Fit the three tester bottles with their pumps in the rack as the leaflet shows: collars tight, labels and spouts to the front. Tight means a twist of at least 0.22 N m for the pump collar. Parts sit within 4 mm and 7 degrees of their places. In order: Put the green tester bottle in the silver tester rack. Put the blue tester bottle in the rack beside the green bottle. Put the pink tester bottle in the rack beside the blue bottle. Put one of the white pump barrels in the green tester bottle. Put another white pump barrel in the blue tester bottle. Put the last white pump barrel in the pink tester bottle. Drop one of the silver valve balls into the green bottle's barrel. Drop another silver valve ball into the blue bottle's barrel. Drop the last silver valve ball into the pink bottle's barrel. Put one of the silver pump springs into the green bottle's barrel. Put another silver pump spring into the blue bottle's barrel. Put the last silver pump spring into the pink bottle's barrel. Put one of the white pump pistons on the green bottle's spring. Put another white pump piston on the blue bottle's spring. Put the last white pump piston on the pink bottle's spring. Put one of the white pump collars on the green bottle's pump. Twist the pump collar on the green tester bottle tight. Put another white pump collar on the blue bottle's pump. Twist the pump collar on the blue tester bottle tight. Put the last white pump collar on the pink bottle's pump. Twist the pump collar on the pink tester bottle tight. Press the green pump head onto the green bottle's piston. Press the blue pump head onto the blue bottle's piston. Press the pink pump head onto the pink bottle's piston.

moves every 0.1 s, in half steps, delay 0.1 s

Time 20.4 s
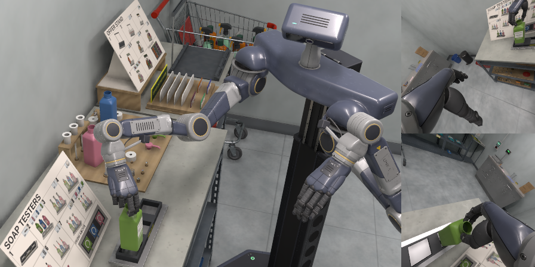C535 R466763536504600501544499410025t515525624i524565625m506564625r490543556l478542551e510731599 L590720503500600500579500561096t515512623i521394624m504394625r487393622l472396602e657730508

hold
hold
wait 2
R503502503t504520495
R501506504499500502500
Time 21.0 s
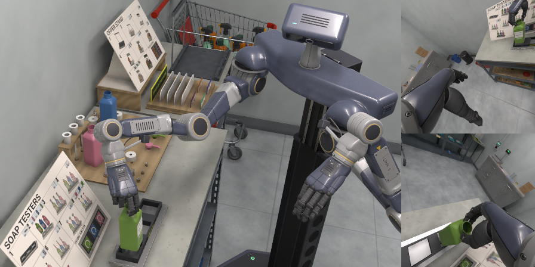C535 R466763536504600501544499410025t515525624i524565625m506564625r490543556l478542551e510731599 L590720503500600500579500561096t515512623i521394624m504394625r487393622l472396602e657730508

R501508504
R501508502
R502510501
R501510504
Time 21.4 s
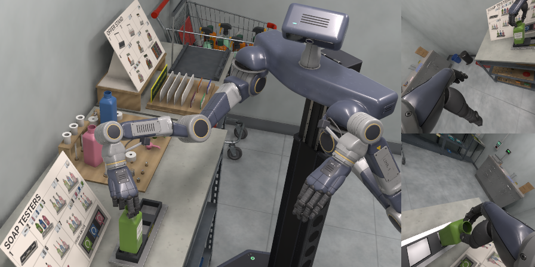C535 R466765536503600500544499410025t516525625i524565625m506564625r490543556l478542551e511732599 L590720503500600500579500561096t515512623i521394624m504394625r487393622l472396602e657730508

R501510504
R501510504
R501510504
R501510504
